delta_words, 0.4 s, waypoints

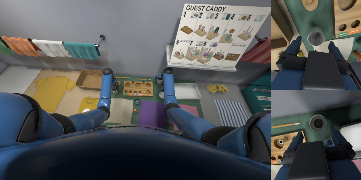R 267 778 554, 3 92 38, 100 0 -7, 94. L -217 782 453, 0 100 -1, 87 0 -48, 94. Base. Camera 902, 0 88 47, 100 0 0

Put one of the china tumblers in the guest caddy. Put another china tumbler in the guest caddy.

R right 11 down 1 away 12 tipaway 2 L right 0 tipaway 0 B500500500
